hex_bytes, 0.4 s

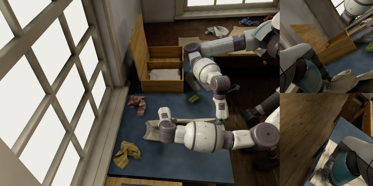R 367 1100 905, 5 97 25, -13 26 -96, 0, tips 20 49 153, 27 61 154, 6 60 154. L 30 1037 891, -5 88 47, 10 47 -87, 0, tips 18 -45 153, 27 -60 154, 6 -62 154. Base. Camera 1156, -8 67 74, 99 11 0

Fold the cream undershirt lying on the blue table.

8048B08728A880D7FFFFF8008008008008008008008008007AC9FA8978E5795758FFF800800800800800800800800800800800800
